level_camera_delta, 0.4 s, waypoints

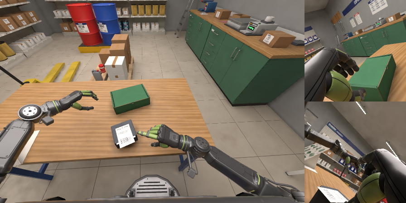R -24 460 192, -85 49 20, -48 -87 12, 71, tips 15 -12 123, 15 104 124, 6 44 75, -10 40 66, -21 39 59. L -318 433 378, 53 77 35, -40 59 -70, 37, tips 15 -21 124, 21 -74 125, 4 -73 125, -13 -74 122, -27 -75 109. Base. Head -1 48. Camera 1418, 0 74 67, 100 0 0

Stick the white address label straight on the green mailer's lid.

R498506500500500500485t500511501i500488501m500500500r500499501l500499501 L500501500500500500501t501501500i500500500m500499501r500500500l500500500 B501500500
